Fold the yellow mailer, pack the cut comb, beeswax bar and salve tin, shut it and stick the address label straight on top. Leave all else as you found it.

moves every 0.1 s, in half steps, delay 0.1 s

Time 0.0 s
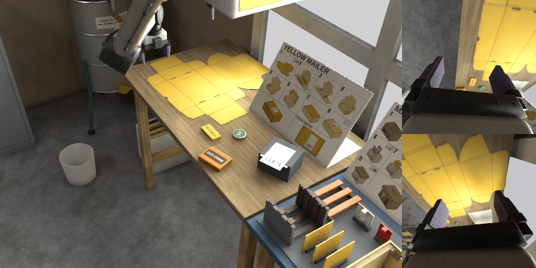C541 R519704683500600500586500551094e592646648 L452718614500600500586500551094e436666534

hold
R498500498
R488500490500496502500e492512491
R476502478502494502500e484528476
R464502465503492504500e476544461
R458502456503490506500e469556444
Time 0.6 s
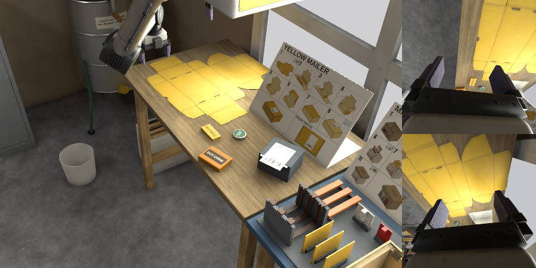C541 R515705680499600501584500554094e589652644 L452718614500600500586500551094e436666534

R464502451505492505500e466564428
R476504449e466564416
R492506453500504500500e467562408
R509510456500510498500e471556405
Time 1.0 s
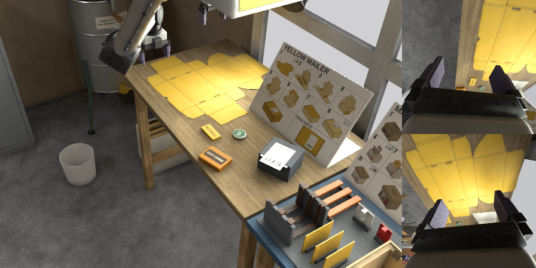C541 R509705669495600503582502557094e582666626 L452718614500600500586500551094e436666534

R522514460497512496500e475546409
R529514467497512494500e479532422
R526512475497510494500e485522442
R518508485497506494500e490512465
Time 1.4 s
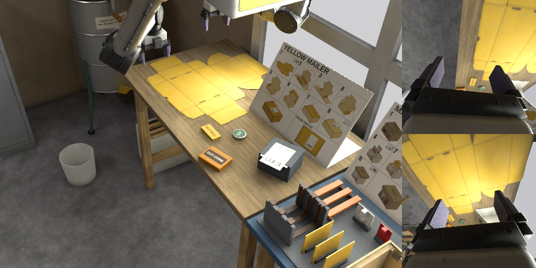C541 R514708661498600501587501550094e578674609 L452718614500600500586500551094e436666534

hold
R502500500500502500500
hold
hold
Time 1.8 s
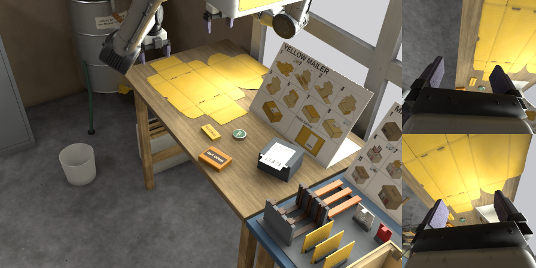C541 R515708660500600500588500548094e577674607 L452718614500600500586500551094e436666534

R494508450500528500476 L474500541500528500476
R490516400500556498460 L450498581500558500460
R486522377500564500460 L438496595500568500460
R489520380500564500460 L440498595500570500460
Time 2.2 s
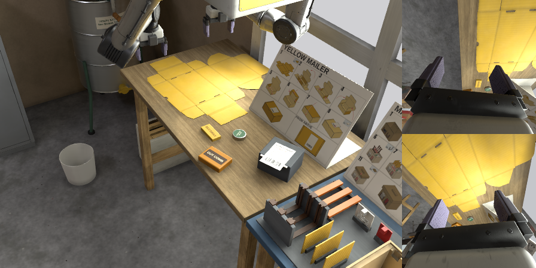C541 R514711646500600500597500523089e575678590 L445718625500600500597500525093e432660547

R491520382500566500460 L442498594500570500460
R488520385500566500460 L442496594502568500460
R489518394498560500460 L447496586502562500460
R493516404498552498460e505488418 L454498578502556500460
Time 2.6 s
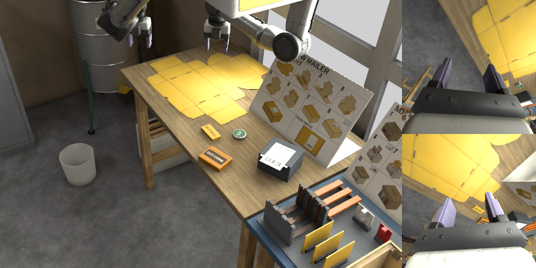C541 R512715620500600500596500474053e571677562 L432717645501600500597499475057e434648569

R494512426500540498460e514490447 L465498560500542502460
R499506466500520500461 L483498533500522502460
R498502490 L495500507500506502465
R500500500500500500500
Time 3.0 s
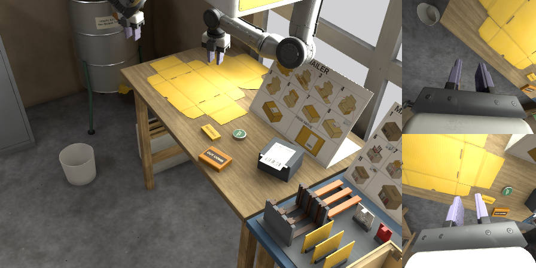C541 R511717608500600500587500452017e573675555 L426717655500600499587500451021e438642580

R500500500
hold
Re508504509
Re520508525
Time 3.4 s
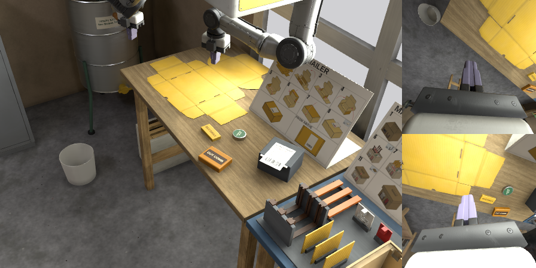C541 R511717608500600500587500452000e574676556 L426717655500600500587500451000e438642580

Re528510536
Re523508531
hold
hold
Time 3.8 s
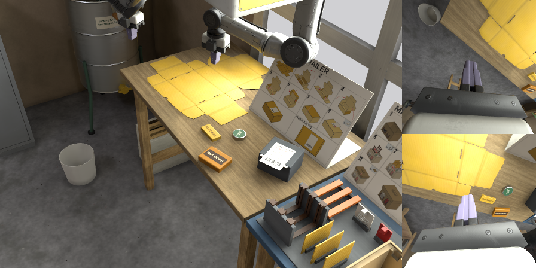C541 R511717608500600500588500452000e578677561 L426717655500600500587500451000e438642579

B501500500
B507500500
B514500500
B515500500
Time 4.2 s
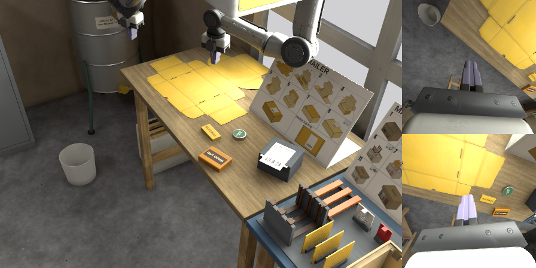C541 R510717609500600500588500452000e576677564 L425717656500600499587500451000e437642582

B508500498
L502502498500500498500 B501500490
B498500475
B499500460
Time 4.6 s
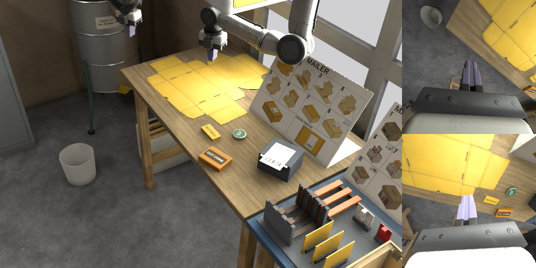C541 R509717612500600500587500451000e575677565 L425717660500600500587500450000e436642585

B500500447
B500500437
B500500432
B500500430
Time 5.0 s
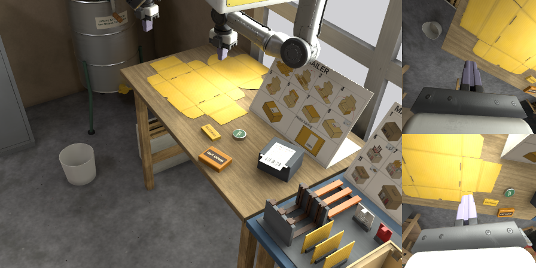C541 R522717615500600500577500436000e579677556 L447717678500600500577500436000e447642604

B500500432
B500500438
B500500448
B500500460
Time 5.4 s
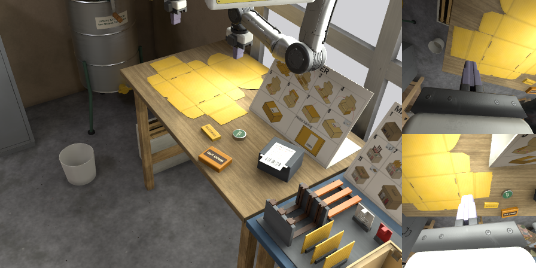C541 R536717616500600500563500422000e580677547 L476717693500600500562500422000e460642620

B500500475
B500500489
hold
hold
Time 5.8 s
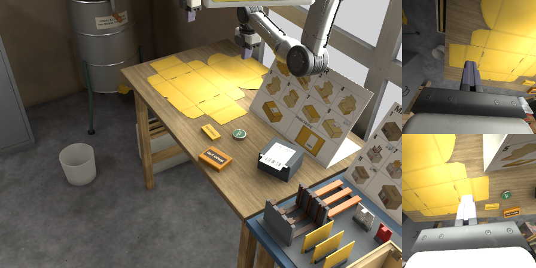C541 R541717616500600500557500418000e581677545 L486717696500600500557500418000e464642623

hold
hold
hold
R500506500e500506500 L500506500e500506500
R500516500e500516500 L500516500e500516500
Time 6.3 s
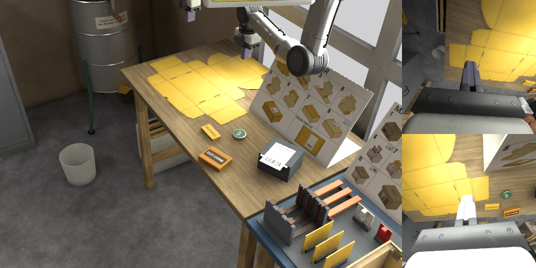C541 R541717616500600500557500418000e581678545 L485717696500600500557500418000e463642623

R500528500e500528500 L500528500e500528500
R500538500e500538500 L500538500e502538500
R500546500e500542500 L500548500e506542501
R500552500e502542500 L500552500e509540503
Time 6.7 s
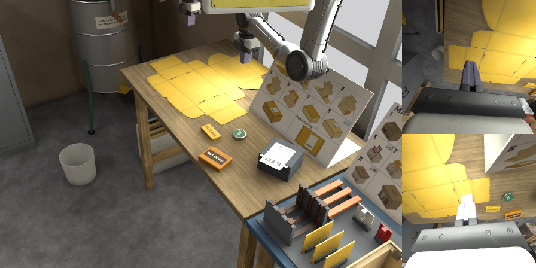C541 R541724616500600500557500418000e581685545 L485724696500600500557500418000e464650623

R500548500e502540500 L500546500e504540501
R500542500e500540500 L500540500e500540500
R500540500e500540498 L498540500e500540500
R500538500e500540500 L498538500e498540500
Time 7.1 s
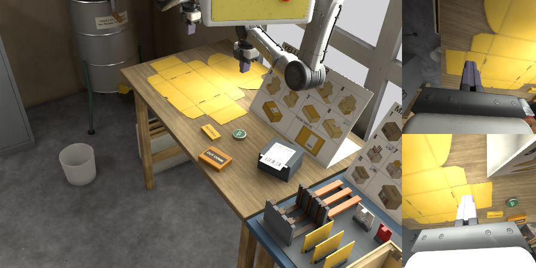C541 R541735616500600500557500418000e581694545 L485735696500600500557500418000e465659623

R500538500e500540500 L500538500e500540500
R500536500e500540500 L500538500e500540500
R500540500e500540500 L500540500e500540500
R500540500e500540500 L500540500e500540500
